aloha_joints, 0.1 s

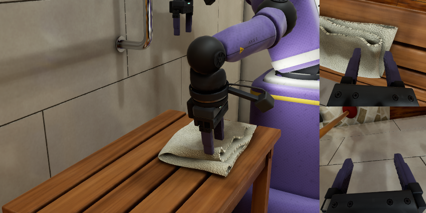R joints 108 3 -80 96 -93 100 -88, 371 72 644, 0 0 -100, 0 100 0, 68. L joints -41 52 68 55 81 -94 -69, 56 536 509, -1 -24 -97, 0 97 -24, 38. Torso joints 19. Camera -207 1156 808, 50 -80 -32, -85 -52 -2
[-0.712, 0.903, 1.190, 0.957, 1.411, -1.640, -1.210, 0.55, 1.893, 0.051, -1.392, 1.674, -1.615, 1.750, -1.529, 1.00, 0.019]

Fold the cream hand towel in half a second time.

[-0.654, 0.916, 1.122, 0.891, 1.408, -1.612, -1.247, 0.55, 1.893, 0.051, -1.392, 1.674, -1.615, 1.751, -1.529, 1.00, 0.019]
